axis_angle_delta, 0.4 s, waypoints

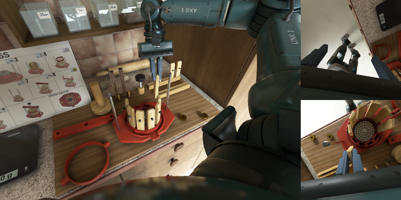R 417 -330 1110, -27 12 -96, 38 92 1, 10. L 282 281 1244, 0 0 -100, 65 -76 0, 110. Base. Head -38 45. Camera 94 -50 1409, 56 -44 -70, -61 -79 0

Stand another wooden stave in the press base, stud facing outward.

right position: -2.1 2.4 -0.1; rotation: 0.00 0.00 1.00 28.0; gripper: 0.0
left position: 0.0 0.0 0.0
